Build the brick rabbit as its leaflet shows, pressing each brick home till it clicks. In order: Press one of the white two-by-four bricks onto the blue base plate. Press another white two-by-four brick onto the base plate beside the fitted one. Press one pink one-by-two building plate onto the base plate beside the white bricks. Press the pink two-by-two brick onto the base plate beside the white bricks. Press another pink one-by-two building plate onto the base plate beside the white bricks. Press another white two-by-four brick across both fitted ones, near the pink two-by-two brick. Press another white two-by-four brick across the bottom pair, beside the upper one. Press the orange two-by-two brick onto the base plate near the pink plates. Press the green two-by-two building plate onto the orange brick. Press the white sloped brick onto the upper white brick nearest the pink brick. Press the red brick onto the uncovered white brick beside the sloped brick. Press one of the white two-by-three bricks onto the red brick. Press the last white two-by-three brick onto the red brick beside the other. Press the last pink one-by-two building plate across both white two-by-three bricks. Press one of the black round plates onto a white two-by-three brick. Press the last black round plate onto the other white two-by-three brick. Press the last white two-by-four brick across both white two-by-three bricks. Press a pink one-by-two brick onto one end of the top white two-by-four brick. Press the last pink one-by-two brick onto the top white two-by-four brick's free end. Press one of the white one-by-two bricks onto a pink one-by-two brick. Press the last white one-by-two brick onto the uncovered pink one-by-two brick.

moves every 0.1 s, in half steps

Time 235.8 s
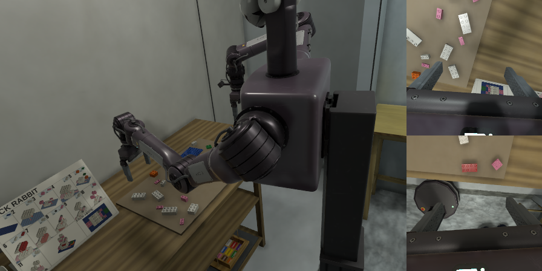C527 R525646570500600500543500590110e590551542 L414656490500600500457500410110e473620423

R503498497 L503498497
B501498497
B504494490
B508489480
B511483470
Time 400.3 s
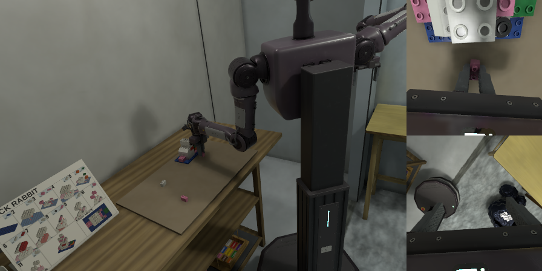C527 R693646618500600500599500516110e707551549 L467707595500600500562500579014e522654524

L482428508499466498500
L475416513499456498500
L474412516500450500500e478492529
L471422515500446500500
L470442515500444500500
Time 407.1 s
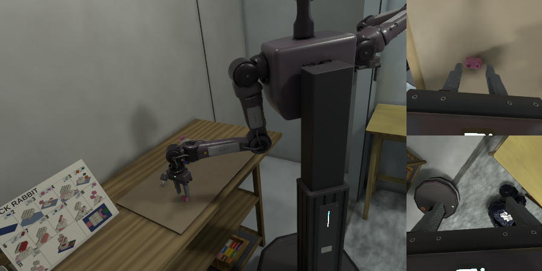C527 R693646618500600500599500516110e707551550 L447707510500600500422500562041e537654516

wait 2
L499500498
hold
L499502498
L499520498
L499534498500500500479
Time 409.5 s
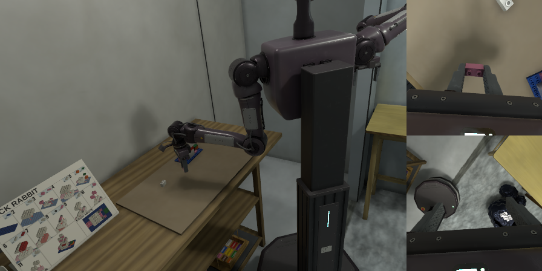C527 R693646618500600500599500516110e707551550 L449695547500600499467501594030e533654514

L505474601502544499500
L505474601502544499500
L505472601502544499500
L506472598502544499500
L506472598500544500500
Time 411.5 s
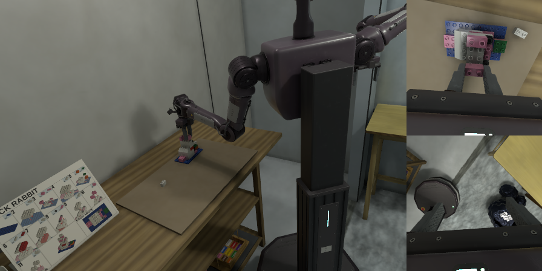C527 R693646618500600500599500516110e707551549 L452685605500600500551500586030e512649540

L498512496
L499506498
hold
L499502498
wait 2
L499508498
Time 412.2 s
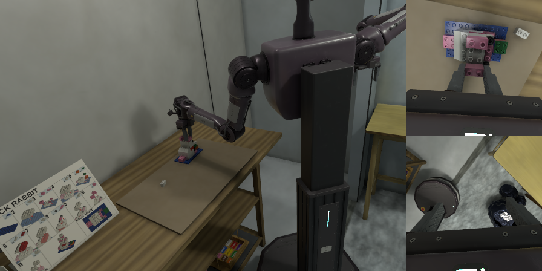C527 R693646618500600500599500516110e707551549 L452687605500600500551500586030e512649540

L499512498
L499514498
L499512498
hold
hold
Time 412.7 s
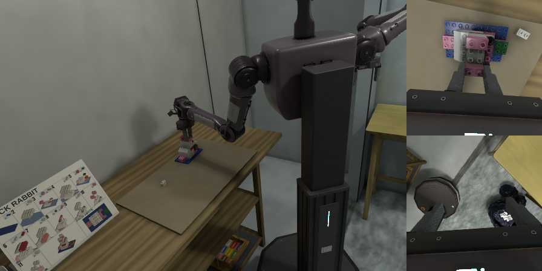C527 R693646618500600500599500516110e707551549 L452687605499600500551500586030e511649539

L499506498499500498511
L499502498
L499500498
hold
hold
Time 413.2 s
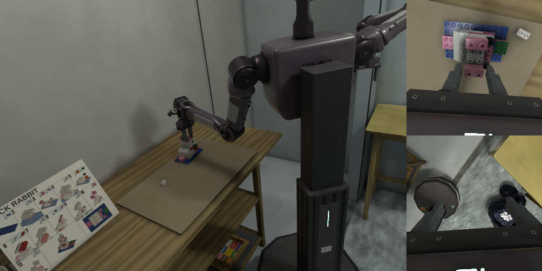C527 R693646618500600500599500516110e707551549 L452688605500600499551500586041e511649540

hold
hold
hold
hold
L499470498
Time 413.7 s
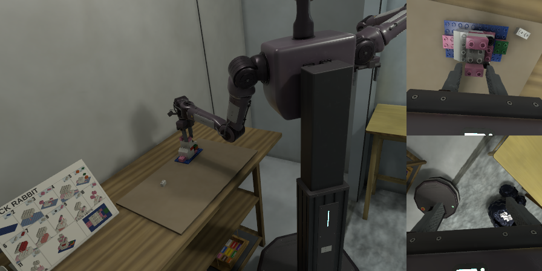C527 R693646618500600500599500516110e707551549 L452687605500600499551500586041e512649540

L499446503502502499500
L500460530502510499500
L504490559500518500497
L504508579500522500500
L503522582500522500500
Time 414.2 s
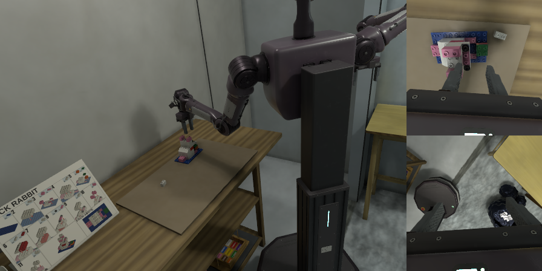C527 R693646618500600500599500516110e707551549 L453682619501600499563500578041e508644548

L502548569501520502500
L502570554503516501500
L503582547502514499500
L502580545502514499500
L501568537503510501500
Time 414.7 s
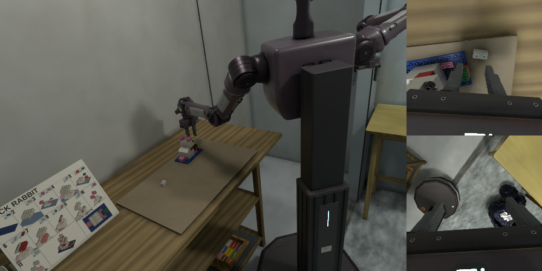C527 R693646618500600500599500516110e707551549 L454701634500600499574500568038e499636556

L500552526503508501500
L502534514
L501516506
L500506500
hold
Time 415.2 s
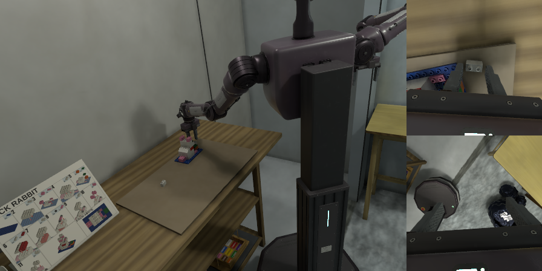C527 R693646618500600500599500516110e707551549 L454708637500600500575500566038e496630561

hold
hold
L501498497
hold
L503496497
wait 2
L500498496
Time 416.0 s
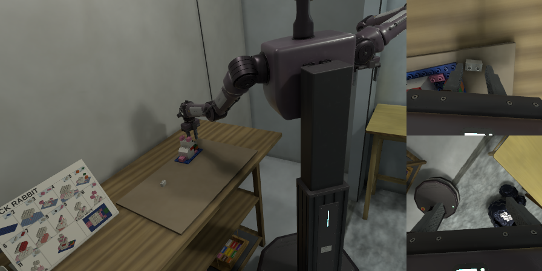C527 R693646618500600500599500516110e707551549 L454708637500600500575500566038e496631560

hold
L501502497
L501518497
L499532498500502500482
L498526496
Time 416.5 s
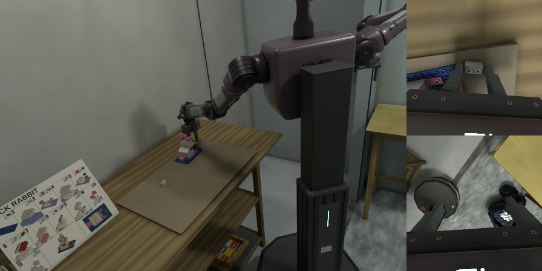C527 R693646618500600500599500516110e707551549 L454711637500600500575500566038e495629562

L498510496
L498502496
hold
hold
hold
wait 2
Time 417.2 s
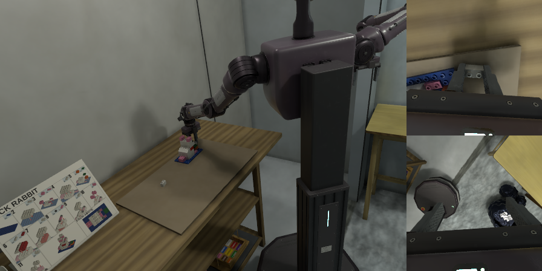C527 R693646618500600500599500516110e707551549 L454713637500600500576500565030e495628563

L501476497e496500495
L500454496502498499500e494508487
L495440483502494499500
L489434470499492498500
L485428461499488498500
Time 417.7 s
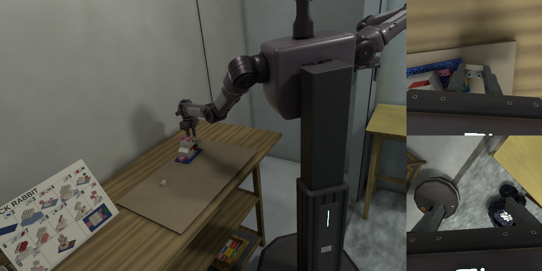C527 R693646618500600500599500516110e707551549 L453702634500600500574500568030e495633557

L482422458500486500500
L482420458500486500500
L481420456497486499500
L476436445497482499500
L473456438499478498500
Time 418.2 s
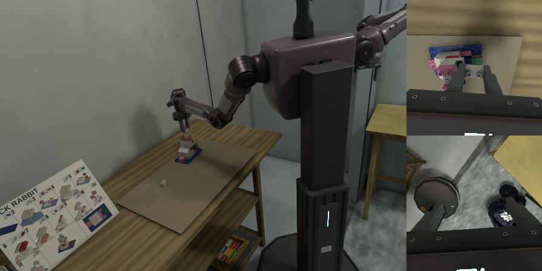C527 R693646618500600500599500516110e707551549 L447681622499600500563500578030e501638554

L473480440499480498500
L478500449500484500500
L486506467500490500500
L490504482500494500500
hold
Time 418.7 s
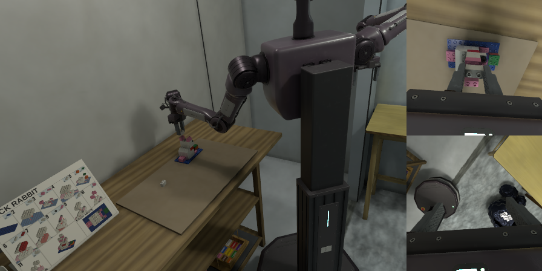C527 R693646618500600500599500516110e707551549 L442680611500600500552500585030e503641550

L498500496
hold
hold
L499506498
L499514498
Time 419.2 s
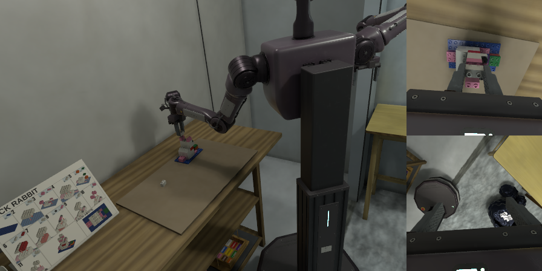C527 R693646618500600500599500516110e707551549 L442680611500600500552500586030e503641550

L498512496
L498506496
hold
L501500497
hold
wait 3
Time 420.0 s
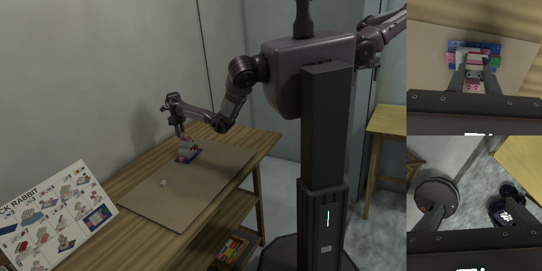C527 R693646618500600500599500516110e707551549 L442682611500600500552500586030e502642549

L499502498
hold
hold
L499510498
L499516498
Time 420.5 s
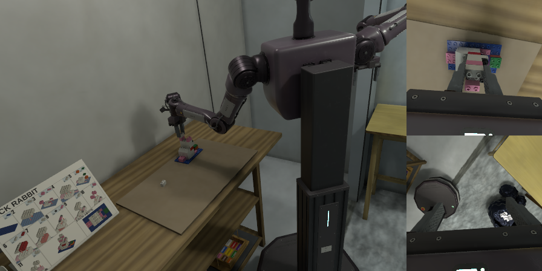C527 R693646618500600500599500516110e707551549 L442683611500600500552500586031e502642549

L501514497
hold
L501512497499500498500
hold
L501512497499500498511
L501506497
L501500497
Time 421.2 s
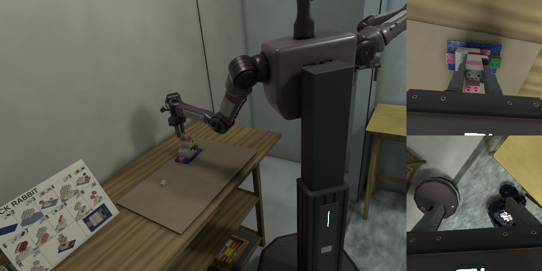C527 R693646618500600500599500516110e707551549 L442683611500600500552500586030e502641549

hold
hold
hold
hold
hold
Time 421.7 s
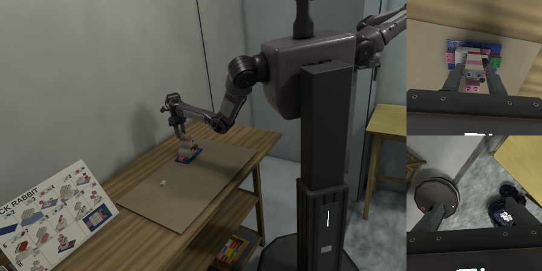C527 R693646618500600500599500516110e707551549 L442683611500600500552500586041e502642549

hold
L499470498
L497444493500496500500
L489456470500478500500
L481486443500458500484
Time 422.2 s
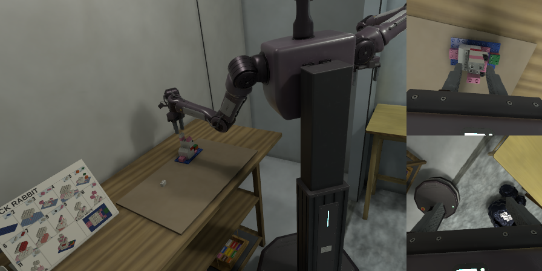C527 R693646618500600500599500516110e707551549 L441675609500600500546500589041e504641551

L473504424500446500500
L470512417500440500500
L469526415500438500500
L470540417500438500500
L468548418500438500500
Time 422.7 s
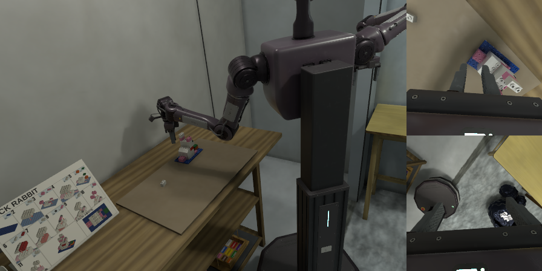C527 R693646618500600500599500516110e707551549 L433681587500600500491500600025e506647540

L468548418500438500500
L470548417500438500500
L470546417500438500500
L470546417498438501500
L470548417498438501500
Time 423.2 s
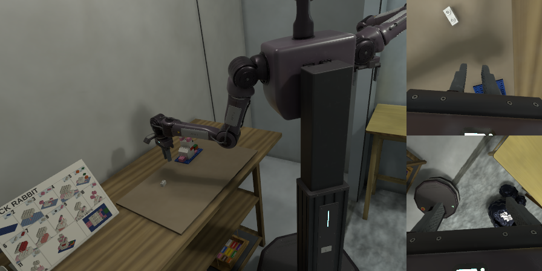C527 R693646618500600500599500516110e707551549 L425694565500600500436500577025e507650528

L470548417500440500500
L472546421500442500500
L478540435500452500500
L483532451500464500500
L489520470499478503500
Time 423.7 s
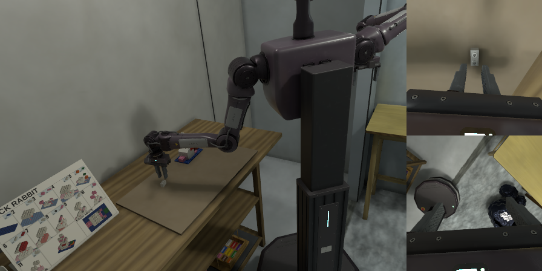C527 R693646618500600500599500516110e707551549 L419706546501600501407500538025e505651522

L495512483499488503500
hold
hold
hold
hold
